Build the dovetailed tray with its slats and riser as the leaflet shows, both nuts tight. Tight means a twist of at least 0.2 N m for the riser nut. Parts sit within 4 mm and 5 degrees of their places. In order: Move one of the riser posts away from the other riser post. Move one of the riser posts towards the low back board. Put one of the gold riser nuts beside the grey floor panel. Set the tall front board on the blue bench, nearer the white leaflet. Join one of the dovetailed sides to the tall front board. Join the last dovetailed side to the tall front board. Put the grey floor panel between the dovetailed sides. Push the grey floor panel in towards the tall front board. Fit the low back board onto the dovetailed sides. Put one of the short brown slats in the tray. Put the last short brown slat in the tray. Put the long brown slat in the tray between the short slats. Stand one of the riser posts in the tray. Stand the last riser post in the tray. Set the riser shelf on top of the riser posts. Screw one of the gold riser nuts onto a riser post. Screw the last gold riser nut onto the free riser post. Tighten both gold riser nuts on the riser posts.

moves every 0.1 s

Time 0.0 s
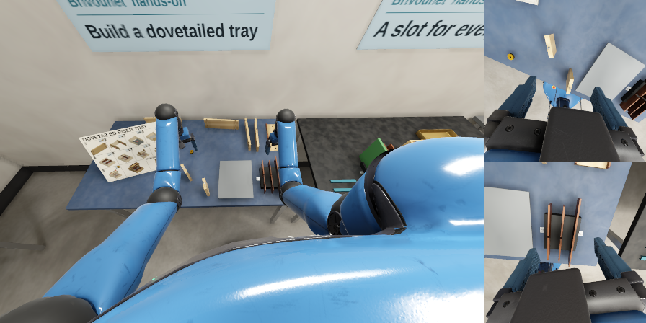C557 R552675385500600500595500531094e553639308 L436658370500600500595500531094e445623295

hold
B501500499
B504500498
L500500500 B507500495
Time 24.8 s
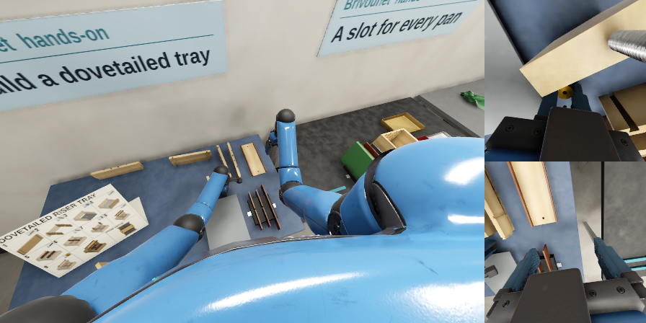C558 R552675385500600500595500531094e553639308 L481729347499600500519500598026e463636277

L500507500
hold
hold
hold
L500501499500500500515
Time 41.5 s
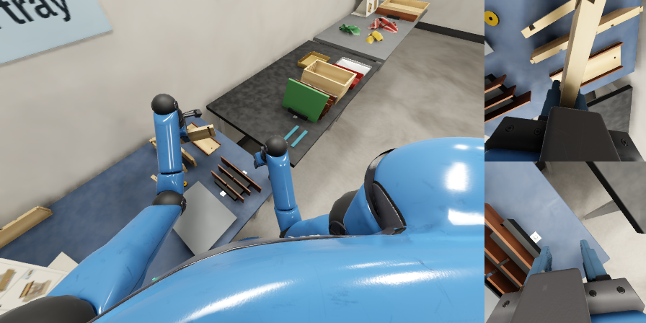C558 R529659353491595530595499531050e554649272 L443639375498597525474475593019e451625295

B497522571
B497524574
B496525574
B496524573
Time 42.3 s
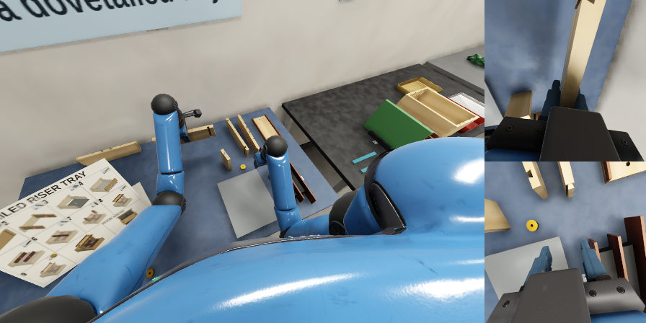C557 R529659353492595530595499531050e554649273 L443639375498597525474475593019e451625295

B498512538
B499509527
B500505515
hold
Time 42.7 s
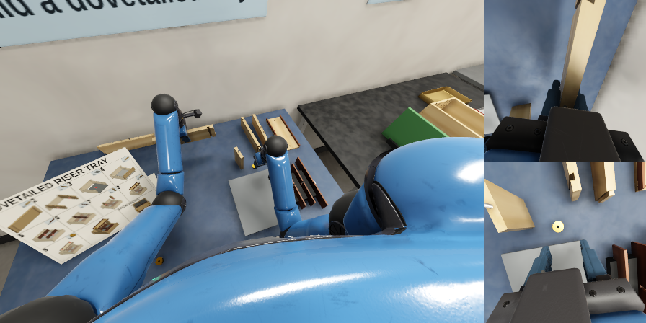C557 R529659354492595530595499531050e552649274 L443639376498597526474475593019e449625294

hold
hold
hold
hold
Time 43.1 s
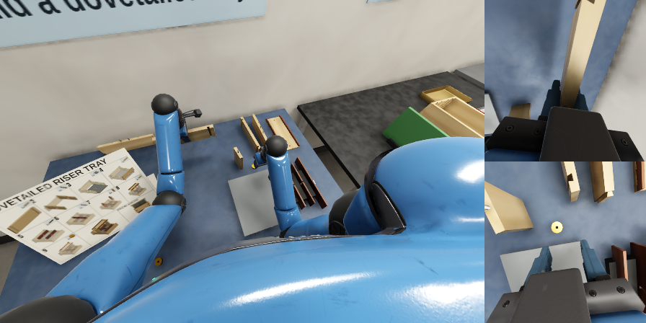C558 R529659353491595530595499531050e551649273 L443639375498597525474475593019e448625293

hold
hold
hold
hold
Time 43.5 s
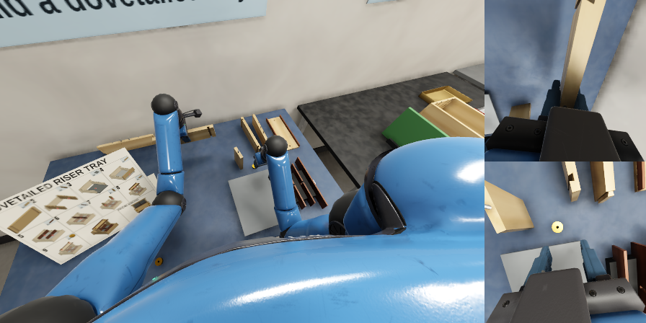C558 R529659353491595530595499531050e552649273 L443639375498597525474475593019e448625293

R500501500 L500500499
R500506499e500507500 L500505499e500506500
R500511499e500512500 L500510500e500512501
R500510500e500512501 L500510500e500511501
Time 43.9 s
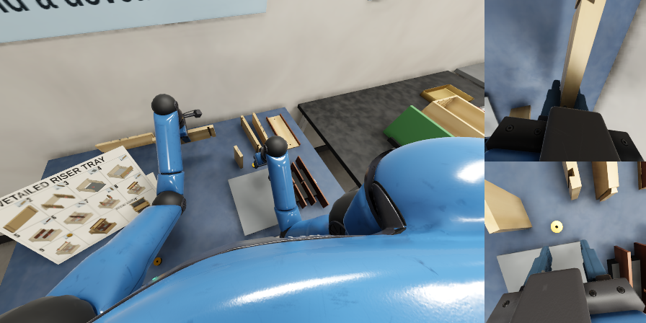C557 R529659353491595530595499531050e552649273 L443639375498597525474475593019e448625293

hold
hold
hold
hold
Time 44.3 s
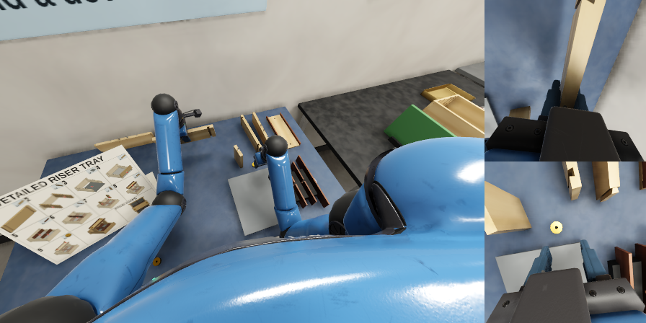C557 R529659353491595530595499531050e552649273 L443639375498597525474475593019e448625293

hold
R501497511501500500500 L500508503497500500500
R502493524 L499519506494500500500
R503488538501500500500 L498529510491500499500
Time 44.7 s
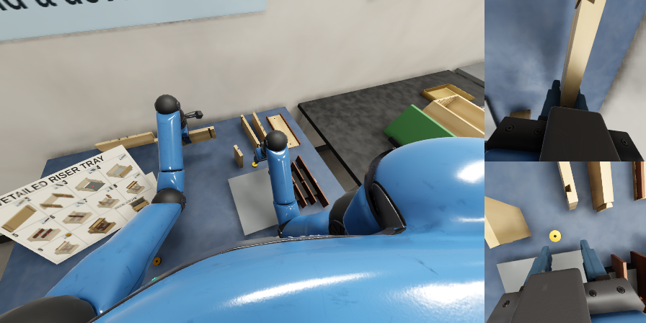C557 R529658359491595531595499531050e551649278 L443644377498598521474480594019e448624295

R504485549 L498536513489499499500
R505484555501499499500 L498538513488499499500
R506483556500499498500 L498537512489500500500
R506482556498500498500 L499531507493500500500
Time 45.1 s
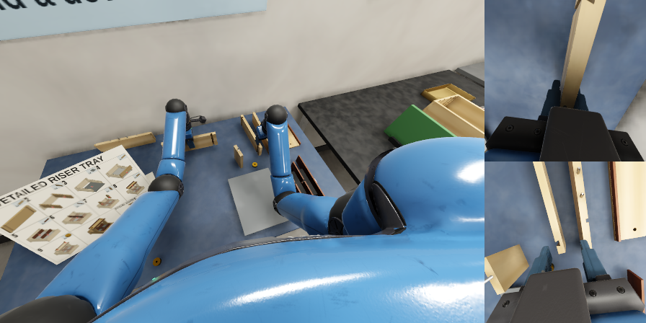C558 R532650385493595530595497532050e548642300 L442663382499600501473499596019e447615302

R505482555496500498500 L500524502
R506483552494500497500 L500516500500500500500
R505485547492500497500 L500509500
R504488535492500498500 L500504500
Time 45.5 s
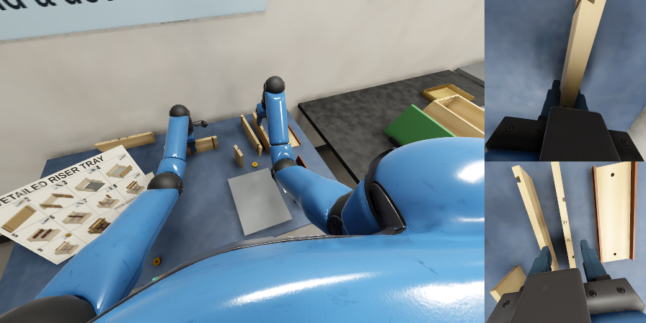C557 R533644405496598521595497532050e546627325 L442669383499600500473500596019e447614303

R503492523494500498500
R501496511497500499500
hold
hold
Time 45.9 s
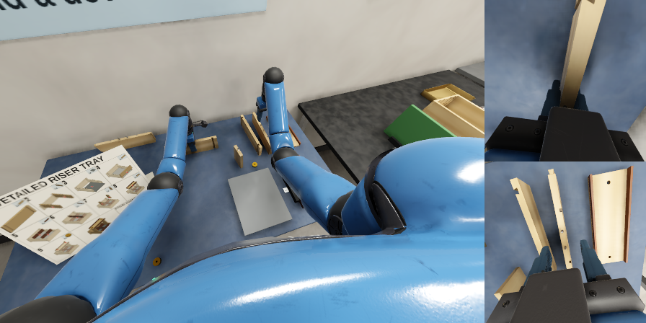C557 R534642412497599515595498532050e545619332 L442669383500600500473500596019e447614303

hold
R500500500
hold
L500500499500500500523
hold
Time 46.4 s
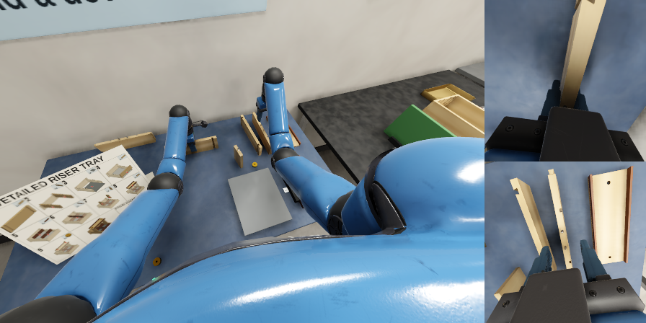C557 R534642412497599515595498532050e545619332 L442669383500600500473500596019e447614303

hold
L500500500
hold
hold
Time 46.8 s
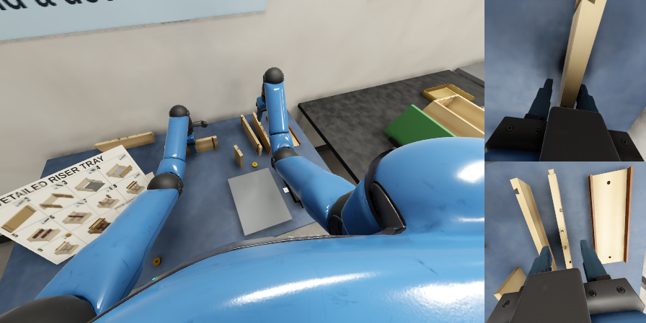C557 R534642412497599515595498532050e545619332 L442670383500600500473500596042e447614303

R500504499498500499500 L500493500
R499512499494501499500 L500482500
R498521499492501499500 L500470500
R498529499491501499500 L500460500
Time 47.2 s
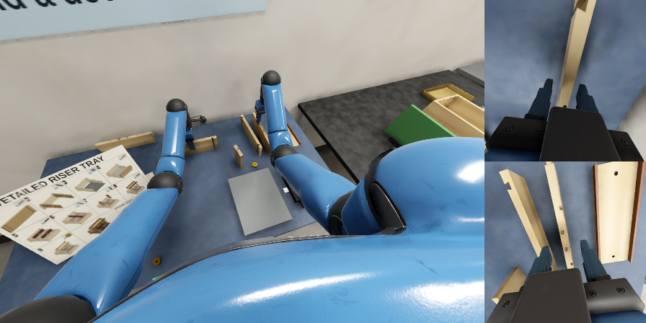C557 R533649411499600505595499531050e545618333 L442660383500600500473499596042e447613304

R499532499492501499500 L500460500
R500532499 L500468500
R500528499 L500481499499500500500
R500522499 L500492499
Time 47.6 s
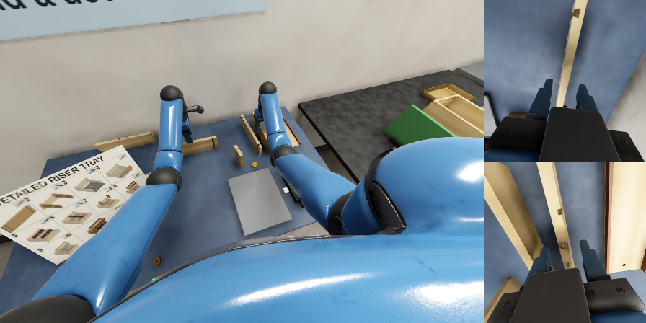C557 R533662411500600500595500531050e544618333 L442648383500600500473500596042e447610306

R500516500
R500513500
R500512500
R500512500
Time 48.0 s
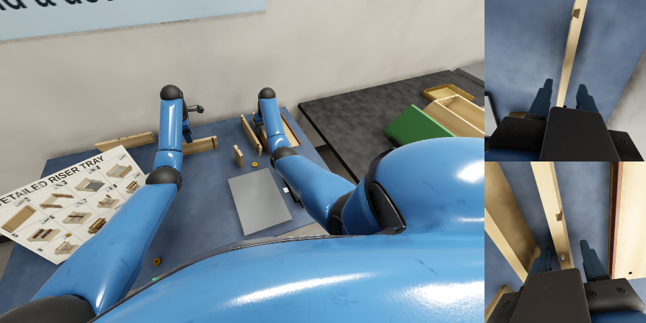C557 R533668411500600500595500531050e545619333 L442648383500600500473500596042e447610306

R500512500
R500511499
R500508499
R500503500
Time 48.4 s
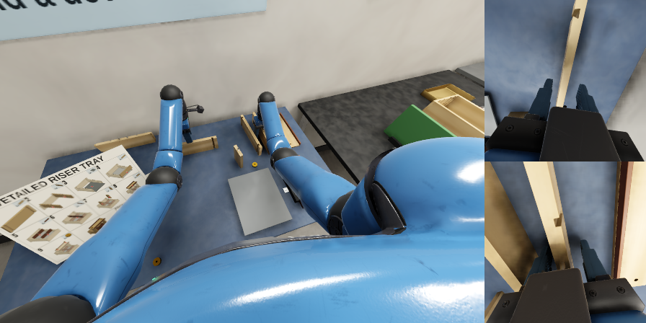C557 R533673411500600500595500531050e545619332 L442648383500600500473500596042e447610306

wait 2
R500500500500500500460
R500500499500500500460
R500499499500500500460
hold
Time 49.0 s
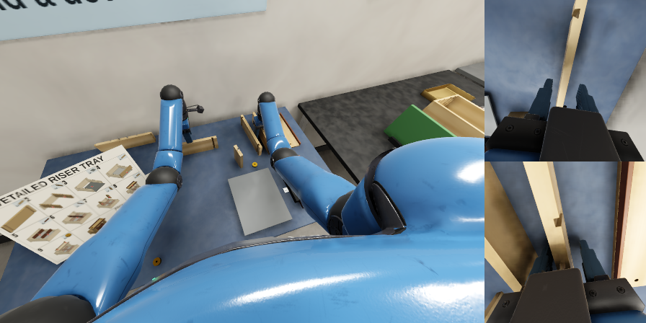C557 R533673411500600500595500531041e545619332 L442648383500600500473500596042e447610306

R500499500500500500460
hold
R500500500
hold
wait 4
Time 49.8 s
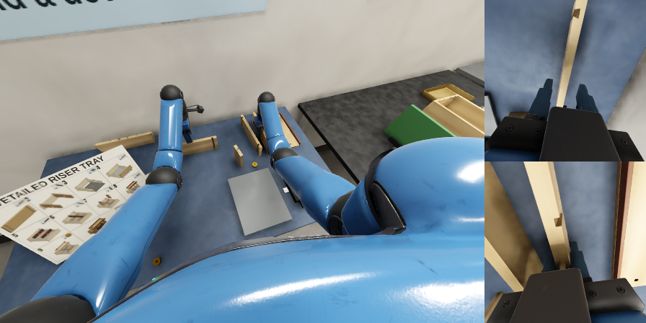C557 R533673411500600500595500531019e545619332 L442648383500600500473500596042e447610306

R499488500 L490499505
R497474500 L477499512
R491459502 L463499517
R483451502 L452500520
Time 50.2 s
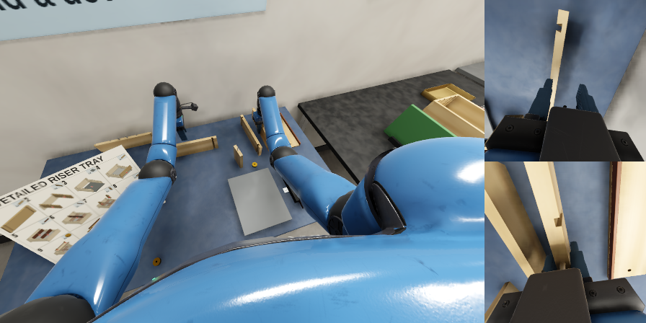C558 R532666411500600500595500531019e543618333 L434648387500600499473500596042e442603310

R468454502 L444499515
R455463502 L439499506
R447473499 L439499494
R443479496500501500500 L441499483
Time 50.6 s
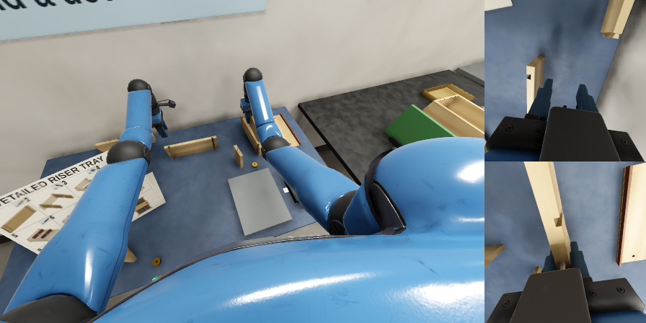C558 R513647412500600500595500531019e534609337 L406648390500600499473501596042e428588314

R442482492 L444500474
R442483489 L448499467
R442489483500501501500 L451499462
R444495478 L453500460
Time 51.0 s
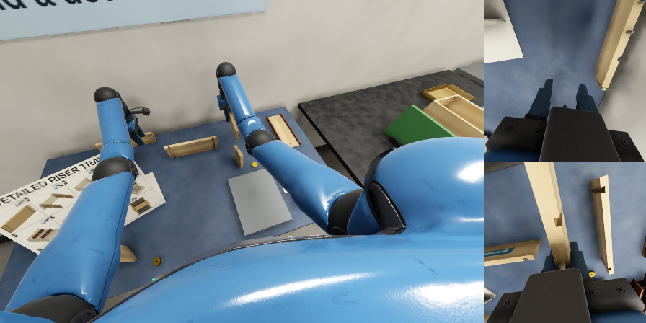C558 R491641408500600500596500529019e520602337 L385648379500600500473500596042e417599305

R447499472 L453500459
R449501466 L453500460
R453501461500501500500 L453500465
R456500458501501501500 L456499471
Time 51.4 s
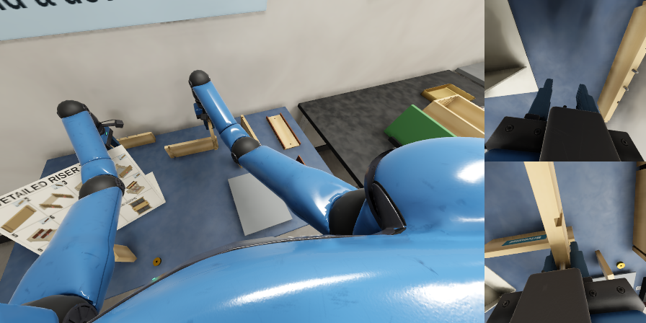C557 R464641392500600500596500528019e509604329 L362648359500600500473500596042e407605295

R459501455503501503500 L465498479
R464501453504501505500 L477500487
R468501453505500506500 L489499494
R472500455505500507500
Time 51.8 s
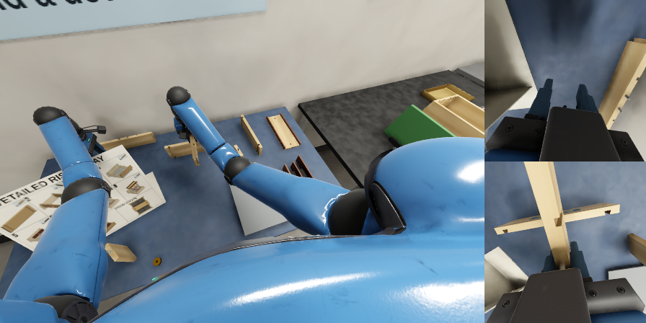C557 R448642372494600507596504527019e504615316 L350648353500600500473500596042e401602292

R480500465503500505500
R488500477501500503500
R494500489 L500500500
R498500497500500501500
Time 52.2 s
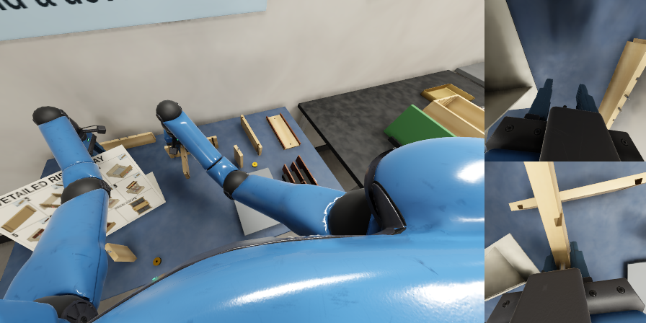C557 R441642361488599510596509527019e503620308 L350648353500600500473500596042e401602293

hold
hold
hold
hold
L500499499
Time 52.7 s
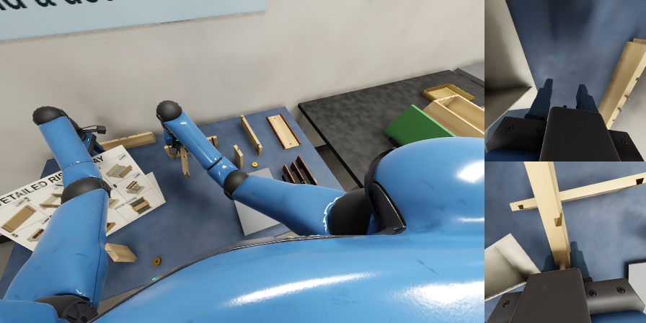C557 R441642361487599510596509527019e503620308 L350648353500600500473500596042e401602293

R500498499
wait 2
R501499500
hold
R497501495500500499500
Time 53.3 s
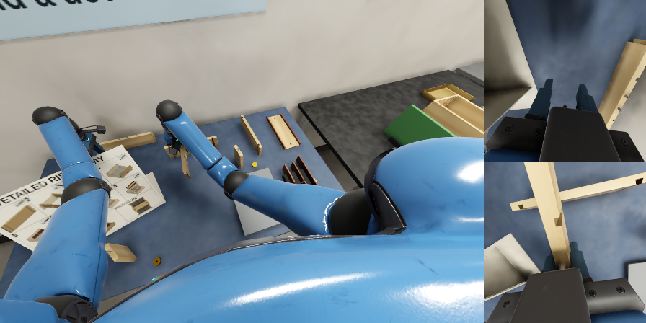C557 R441642360487599510596509527019e503620308 L350648353500600500473500596042e401603292

R490503487
R483506477498500498500
R477509468496500496500 L500499499
R474510465495500494500
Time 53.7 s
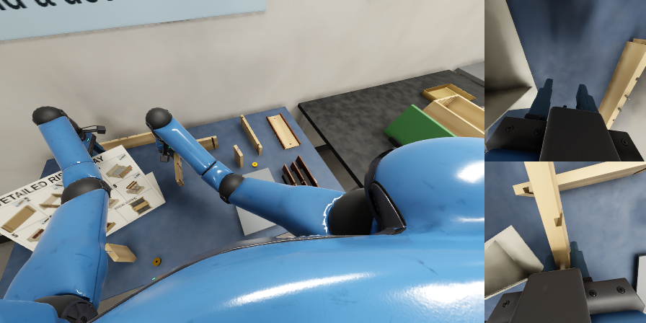C558 R435644353490599508596507527019e498619304 L350648353500600500473500596042e401603292

R475510466494500493500
R481512475495500495500
R489515490498500498500
R495514501499500500500
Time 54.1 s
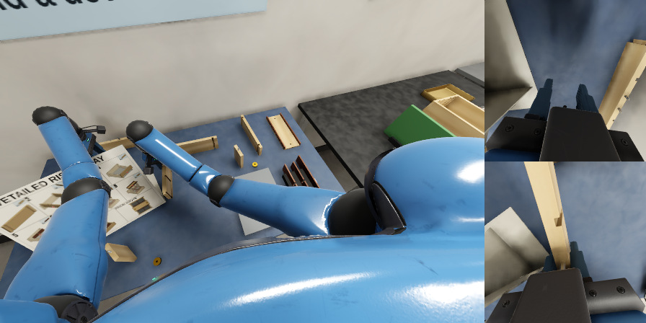C557 R426650341499600501596500526019e492614301 L350648353500600500473500596042e401603293

R498509505
R499504504500500500500
hold
hold
